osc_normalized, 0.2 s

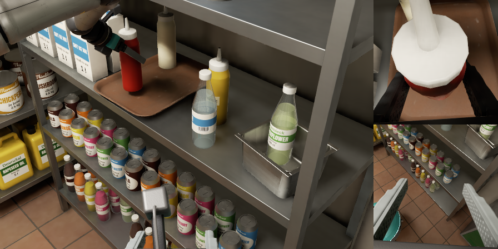R 399 -97 244, 2 82 -58, 100 0 3, 80. L 245 666 127, 47 53 -70, 75 -66 1, 60. Camera 421 -452 693, -1 81 -59, 100 1 0

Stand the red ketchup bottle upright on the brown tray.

[0.000, 0.000, 0.000, 0.000, 0.000, 0.000, -1.00, -0.071, 0.087, -0.021, -0.007, -0.001, 0.026, -0.43]
